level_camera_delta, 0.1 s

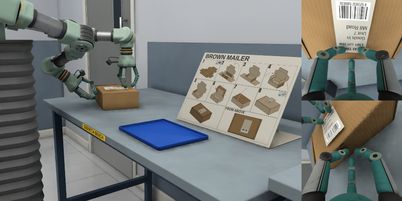R -283 276 1489, 75 62 24, -49 76 -43, 18, tips 0 -17 146, 14 8 147, -15 8 146. L -119 230 1541, 0 100 0, -74 0 68, 37, tips 0 26 147, 23 -13 147, -23 -14 146. Base. Camera 1125, 0 20 98, 100 0 0

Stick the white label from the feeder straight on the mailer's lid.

R502500500500500500501t500501500i500500499m500500500 L499506500500500500505t500503500i503495501m500500500 B500500500
